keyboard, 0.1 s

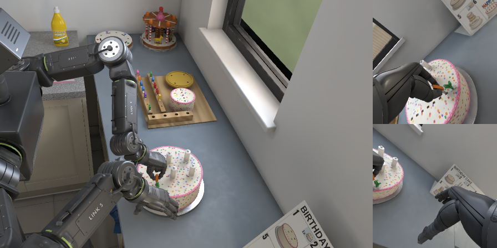R 11 777 501, 0 100 0, 99 0 16, 81, tips 13 -10 103, 18 89 104, 3 90 105, -11 90 102, -24 88 86. L 10 889 705, 5 100 2, -96 5 -29, 0, tips 13 -30 104, 13 -46 106, 6 -37 56, -9 -34 50, -18 -34 45. Base. Camera 1909, 8 67 74, 99 -12 0

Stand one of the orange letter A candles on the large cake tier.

L> f1
